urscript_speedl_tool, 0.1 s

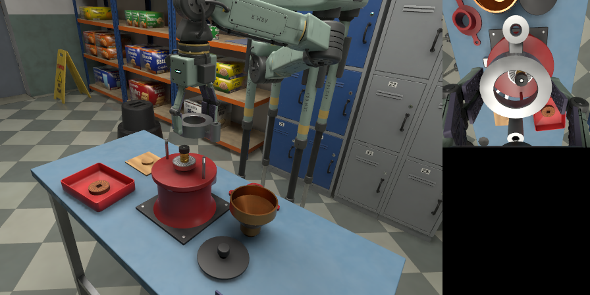R -50 251 588, 1 100 -1, -68 0 -73, 82. Camera 512, 2 47 88, 100 -5 0

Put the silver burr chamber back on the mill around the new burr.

speedl(in_tool([-0.072, 0.029, 0.102, 0.00, 0.01, -0.18]), a=5)
rq_move(100)
